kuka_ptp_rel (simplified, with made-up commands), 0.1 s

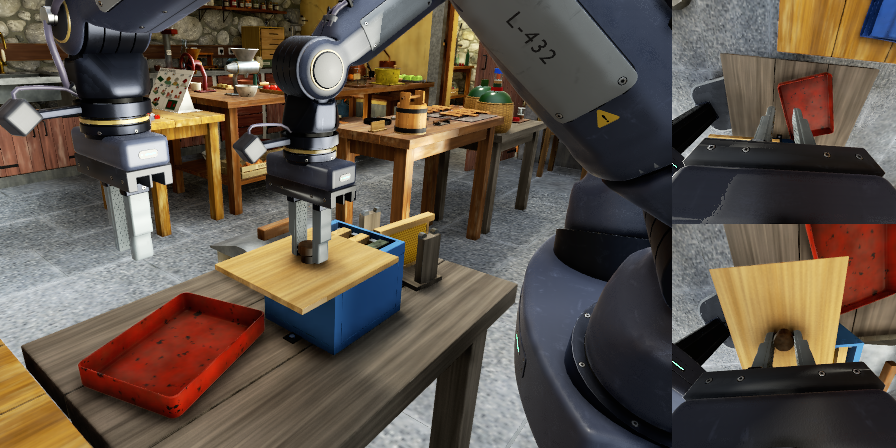R joints -27 49 11 89 -30 58 -15, 444 48 199, 0 0 -100, 94 -34 0, 27. L joints 2 45 12 69 -30 72 -92, 585 201 244, 0 0 -100, 94 -33 0, 25. Torso joints 550. Base. Camera 213 568 452, 33 -87 -36, -93 -36 2

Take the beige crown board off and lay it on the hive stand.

R: PTP_REL {A1 -1.14, A2 3.07, A3 -0.44, A4 -1.26, A5 -0.46, A6 -1.55, A7 1.39}
R: GRIP(0.0)
